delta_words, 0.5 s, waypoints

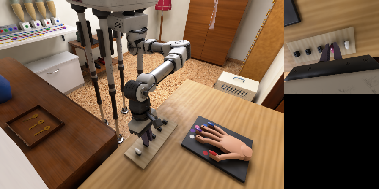R 31 501 340, 20 97 -16, -62 0 -78, 14. Base. Camera 1353, 1 62 78, 100 -2 0

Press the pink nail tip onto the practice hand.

R right 78 up 29 away 28 close 14 B500500500
